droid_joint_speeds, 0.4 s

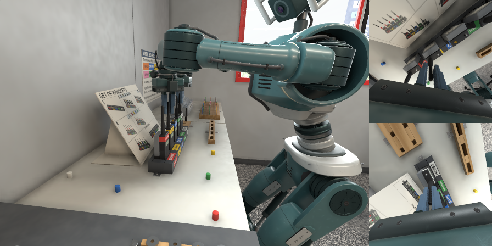R joints 98 57 -93 103 -85 93 150, 454 -279 191, 0 0 -100, -97 24 0, 8. L joints 95 12 -88 87 95 -93 -155, 454 -9 194, 0 -1 -100, -76 -64 1, 15. Torso joints 342. Base. Camera 288 727 346, 13 -96 -26, -99 -14 2

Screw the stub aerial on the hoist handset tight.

[0.00, -0.01, 0.00, -0.02, 0.01, 0.01, -1.05, 0.79, 0.04, 0.00, -0.06, 0.00, 0.03, 0.04, 2.20, 0.88, -0.001, 0.000, 0.000, 0.000]
